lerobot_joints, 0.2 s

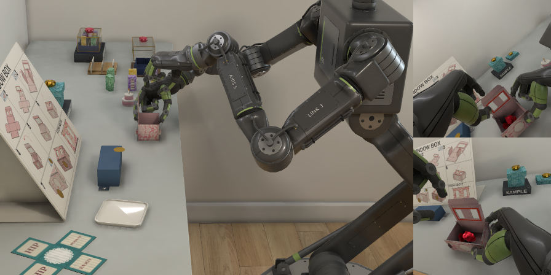R joints 42 33 -49 101 43 -44 72, 562 -31 857, 9 76 -64, 100 -8 4, 31, tips 16 20 124, 15 88 125, 6 45 63, -10 43 56, -22 42 51. L joints 50 17 -43 113 15 -83 38, 556 23 963, 41 -13 -90, -87 25 -43, 14, tips 15 -26 124, 16 -67 125, 6 -43 73, -10 -40 65, -21 -39 59. Torso joints 341. Base. Camera 570 1713 1576, -8 -91 -41, -100 8 4
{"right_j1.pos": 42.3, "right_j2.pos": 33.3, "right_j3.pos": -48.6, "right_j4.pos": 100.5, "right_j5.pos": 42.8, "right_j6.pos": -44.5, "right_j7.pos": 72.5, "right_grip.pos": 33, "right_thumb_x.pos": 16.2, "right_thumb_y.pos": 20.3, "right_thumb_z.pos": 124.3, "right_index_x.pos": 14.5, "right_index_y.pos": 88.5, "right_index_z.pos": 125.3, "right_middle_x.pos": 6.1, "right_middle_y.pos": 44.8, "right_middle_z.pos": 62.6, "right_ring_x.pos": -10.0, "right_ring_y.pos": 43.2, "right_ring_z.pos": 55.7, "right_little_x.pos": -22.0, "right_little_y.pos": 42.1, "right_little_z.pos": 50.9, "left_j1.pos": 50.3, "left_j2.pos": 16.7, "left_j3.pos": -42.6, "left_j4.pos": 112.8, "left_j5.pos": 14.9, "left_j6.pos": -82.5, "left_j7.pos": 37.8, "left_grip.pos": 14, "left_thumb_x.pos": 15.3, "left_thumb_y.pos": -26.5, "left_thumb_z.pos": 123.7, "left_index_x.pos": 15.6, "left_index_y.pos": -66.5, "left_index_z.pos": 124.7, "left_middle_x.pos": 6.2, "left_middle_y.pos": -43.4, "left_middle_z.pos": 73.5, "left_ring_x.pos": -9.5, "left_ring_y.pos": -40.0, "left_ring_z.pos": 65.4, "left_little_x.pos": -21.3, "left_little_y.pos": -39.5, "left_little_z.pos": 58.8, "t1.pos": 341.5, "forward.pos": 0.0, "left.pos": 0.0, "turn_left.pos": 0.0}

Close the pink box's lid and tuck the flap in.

{"right_j1.pos": 42.2, "right_j2.pos": 33.3, "right_j3.pos": -48.6, "right_j4.pos": 100.7, "right_j5.pos": 42.6, "right_j6.pos": -44.6, "right_j7.pos": 72.6, "right_grip.pos": 17, "right_thumb_x.pos": 16.0, "right_thumb_y.pos": 29.8, "right_thumb_z.pos": 122.8, "right_index_x.pos": 15.5, "right_index_y.pos": 79.1, "right_index_z.pos": 125.8, "right_middle_x.pos": 6.0, "right_middle_y.pos": 44.9, "right_middle_z.pos": 63.4, "right_ring_x.pos": -10.1, "right_ring_y.pos": 43.5, "right_ring_z.pos": 55.5, "right_little_x.pos": -21.6, "right_little_y.pos": 42.1, "right_little_z.pos": 51.0, "left_j1.pos": 54.7, "left_j2.pos": 12.4, "left_j3.pos": -42.3, "left_j4.pos": 103.9, "left_j5.pos": 18.6, "left_j6.pos": -87.0, "left_j7.pos": 37.0, "left_grip.pos": 18, "left_thumb_x.pos": 14.4, "left_thumb_y.pos": -23.7, "left_thumb_z.pos": 124.2, "left_index_x.pos": 14.7, "left_index_y.pos": -69.5, "left_index_z.pos": 125.2, "left_middle_x.pos": 6.1, "left_middle_y.pos": -43.5, "left_middle_z.pos": 74.5, "left_ring_x.pos": -9.3, "left_ring_y.pos": -40.0, "left_ring_z.pos": 65.9, "left_little_x.pos": -21.2, "left_little_y.pos": -39.5, "left_little_z.pos": 60.1, "t1.pos": 341.4, "forward.pos": 0.1, "left.pos": 0.0, "turn_left.pos": 0.0}
